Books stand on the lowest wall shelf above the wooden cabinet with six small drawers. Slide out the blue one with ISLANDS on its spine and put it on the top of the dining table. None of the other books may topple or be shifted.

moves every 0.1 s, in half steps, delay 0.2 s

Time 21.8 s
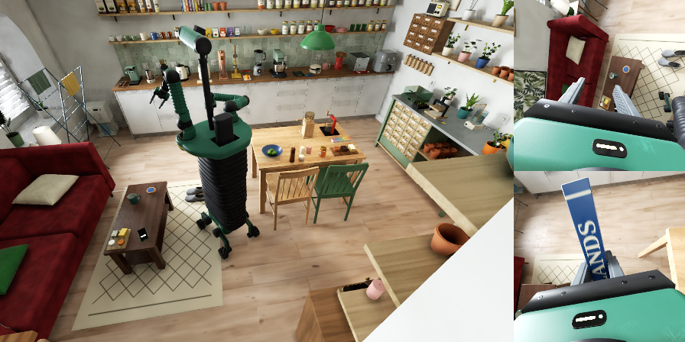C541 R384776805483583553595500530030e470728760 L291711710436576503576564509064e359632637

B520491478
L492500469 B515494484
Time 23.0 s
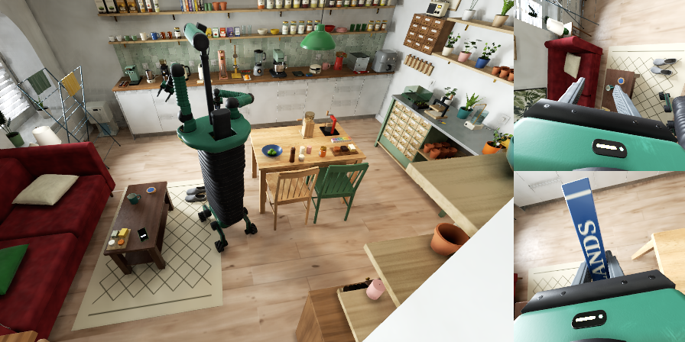C541 R394776818487583554597500522030e476727767 L294711731436576508577564503064e360632653

R499494492
R498494493e529478491 L501500487
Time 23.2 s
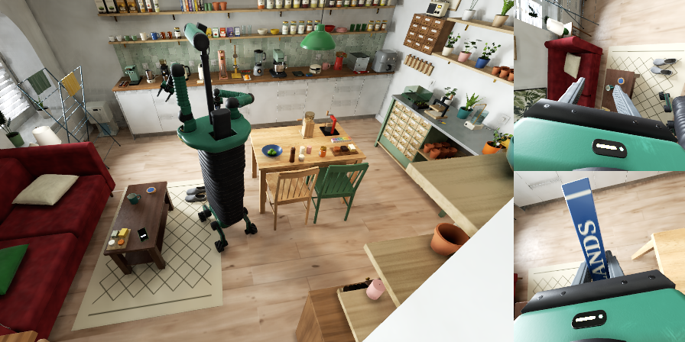C541 R395776818487583554597500522030e476727767 L294711731436576508577564503064e360632653

Re528440498
Re524420500
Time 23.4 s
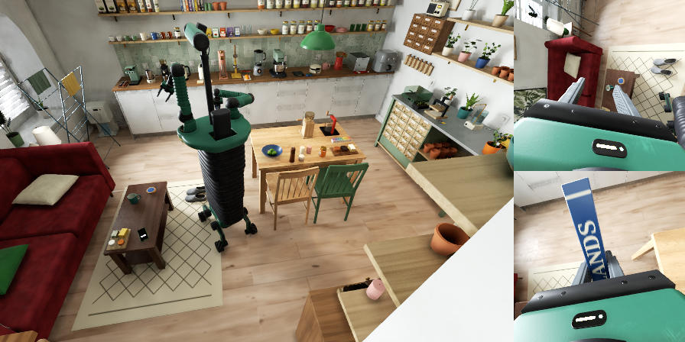C541 R395776818487583554597500522030e476725767 L293711730436576508577564503064e360632653

Re521416497
Re519414493
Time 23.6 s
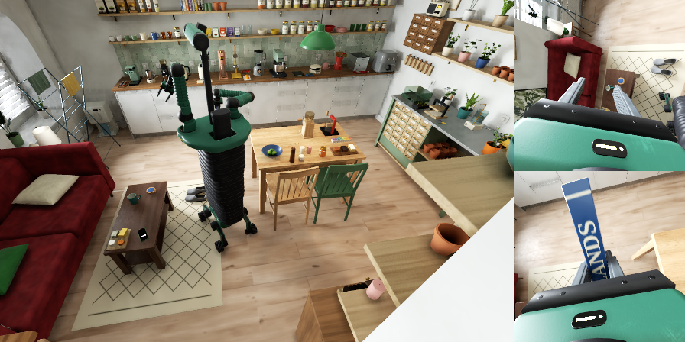C541 R394776818487583554598500522030e476717768 L294711730436576508577564503064e360632653

Re511412491
Re505412488
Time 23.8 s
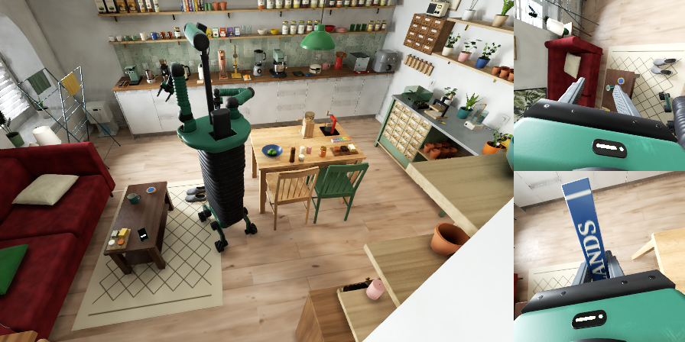C541 R394776818487583554597500522030e476707769 L294711730436576508577564503064e360631653

Re499416486
R511500496506502500500e504432483
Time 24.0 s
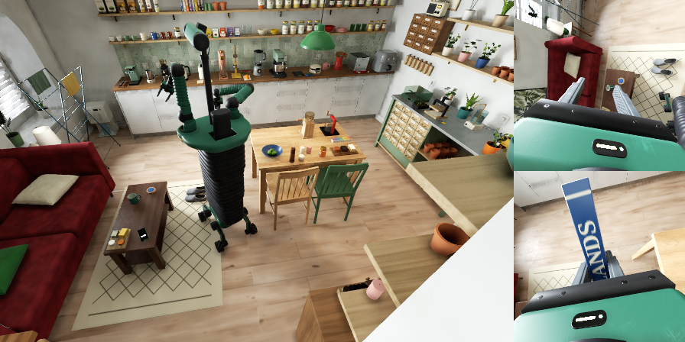C541 R394776818487583554597501522030e474698769 L294711730436576508577564503064e360632653

R547524501513510501500e530484481
R580546503520518501500
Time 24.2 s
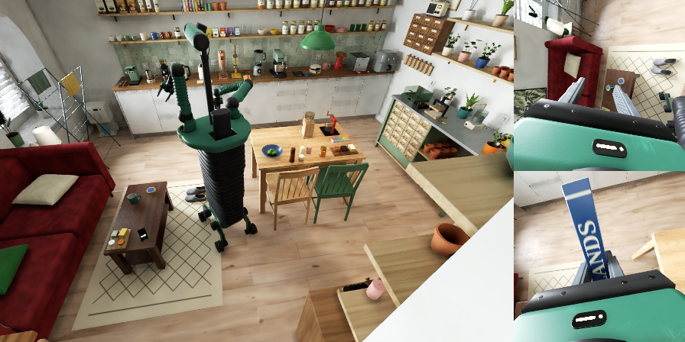C541 R394776818487583554597501522030e472690768 L294711730436576508577564503064e360632653

R597556502520522501500
R598554500518522500500
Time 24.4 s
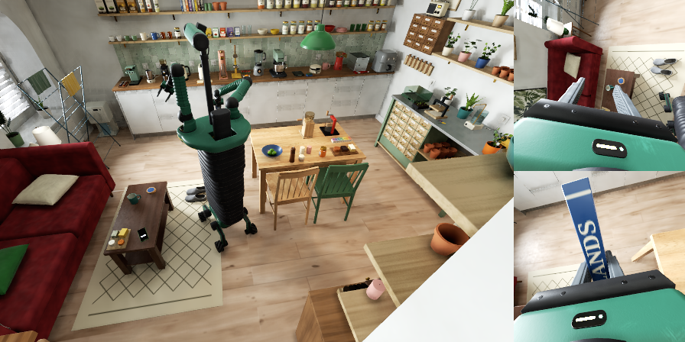C541 R401779819489579560598500517030e476693767 L293711730436576508577564503064e360632653

R595554500521522500500
R594554499524524497500
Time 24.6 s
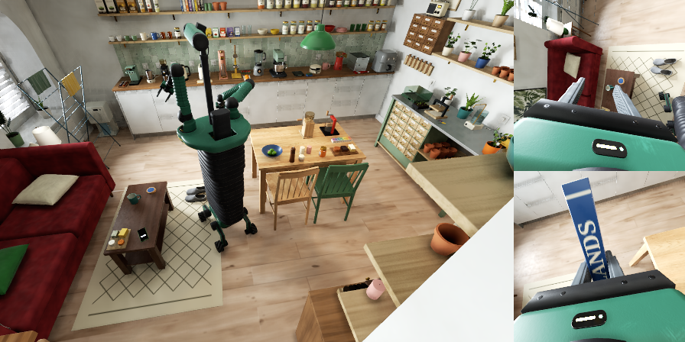C541 R414787820495573568600500507030e481699765 L294711730436576508577564503064e360632653

R593552496524524494500
R593550493524524494500
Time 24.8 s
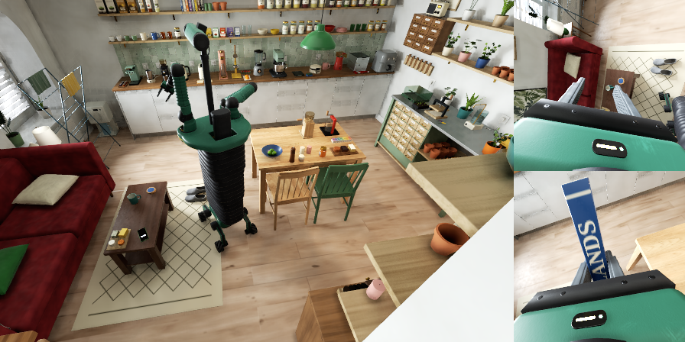C541 R422792821499568573600500501030e486706764 L294711731436576508577564503064e360632653

R594550492527524494500
R599548490525526493500
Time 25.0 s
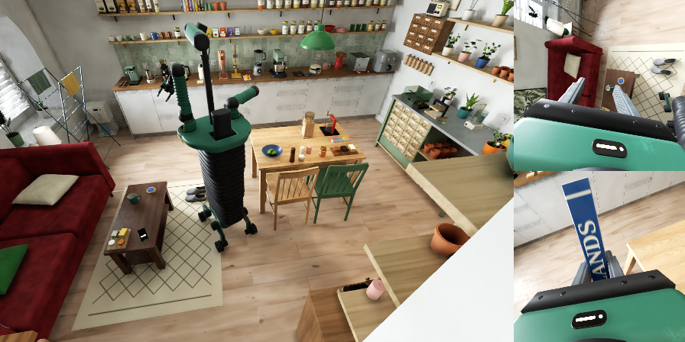C541 R434799821509559580599498490030e489714761 L294711731436576508577564503064e360632653

R598548487525526490500
R598546487526526488500
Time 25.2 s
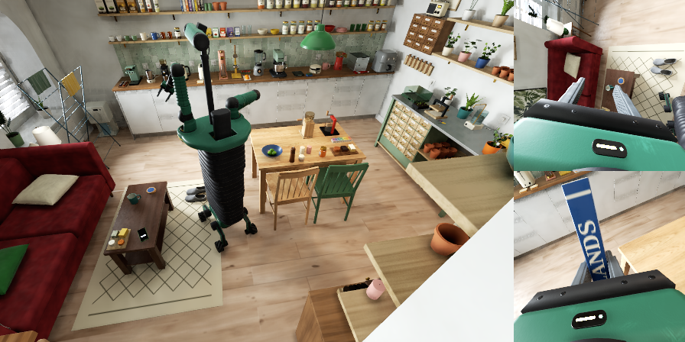C541 R442804821516553584599498483030e491722758 L294711730436576508577564503064e360632653

R598546485525524490500
R598544482525524490500
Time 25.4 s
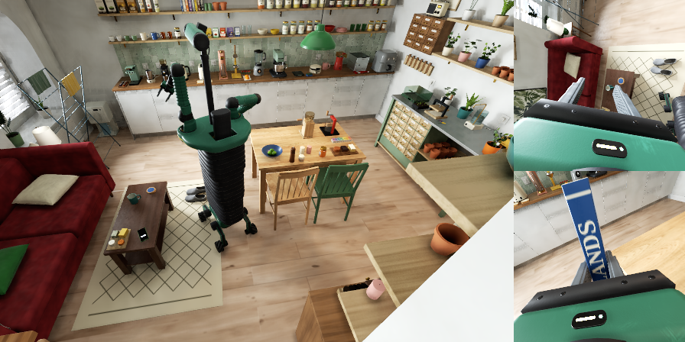C541 R456811820528542586596496471030e492730756 L294711730436576508577564503064e360632653

R598542479525522487500
R598542479522520487500
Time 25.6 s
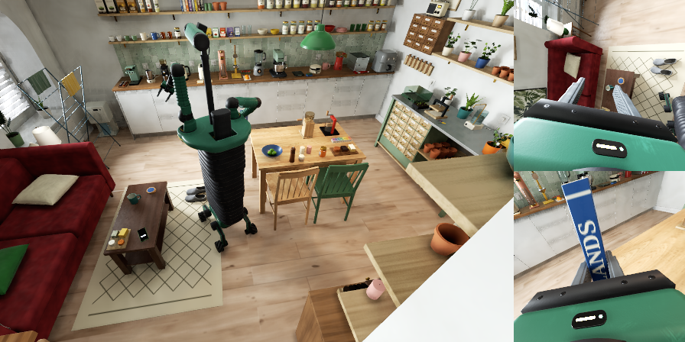C541 R464815819534536587593496465030e492736752 L294711730436576508577564503064e359632653

R598542479520518489500
R598542476522516490500
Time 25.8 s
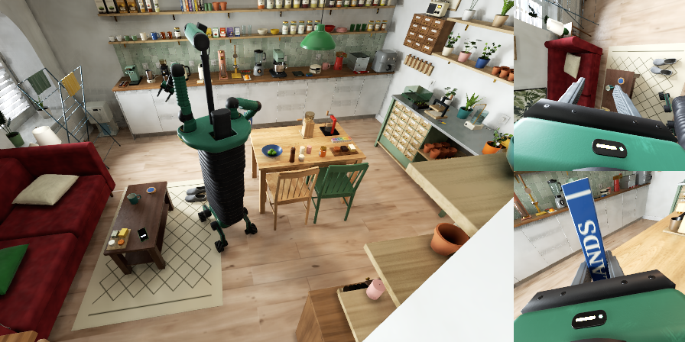C541 R474820818543526587590495457030e492743749 L294711730436576508577564503064e359632653

R596542475519514490500
R596542475517512493500
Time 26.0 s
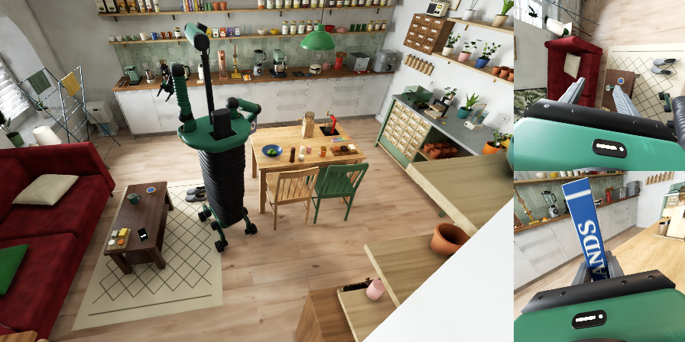C541 R488826816550516585587496450030e491749745 L294711730436576508577564503064e359632653

R595544473515508495500
R585544476514504496500
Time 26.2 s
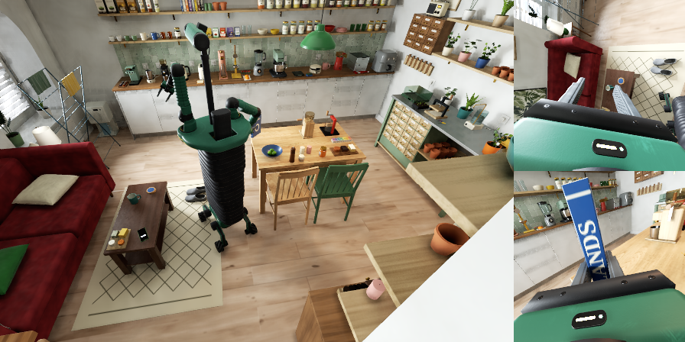C541 R498832814553510584585498447030e491754741 L294711730436576508577564503064e359632653

R561546482510502498500
R536546486507502498500
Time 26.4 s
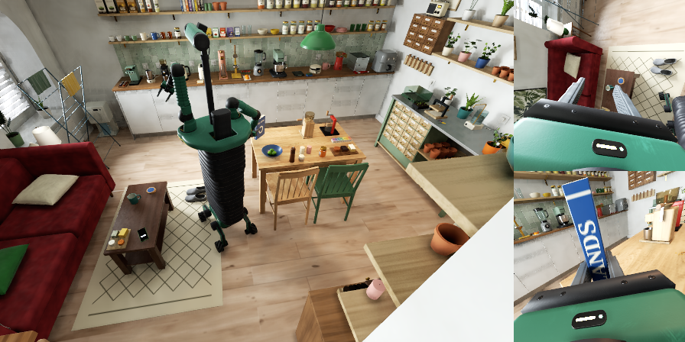C541 R507837812554506584584500446030e489759737 L294711730436576508577564503064e359632653

R512540489
R501532490
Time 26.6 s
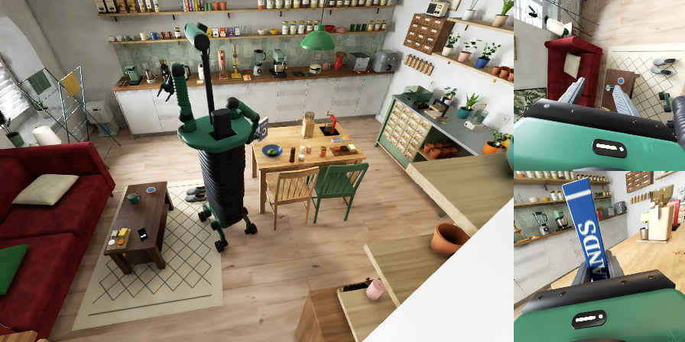C541 R511842811554504584584501446030e485764734 L294711730436576508577564503064e359632653

R498522493
R498510493
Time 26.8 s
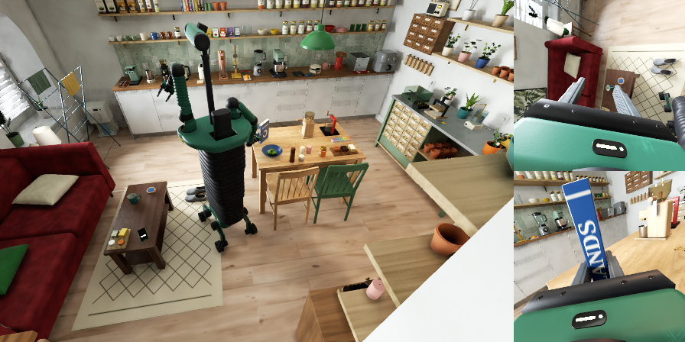C541 R512848811554504584584501446030e480769733 L294711730436576508577564503064e359632653

R498506493
hold
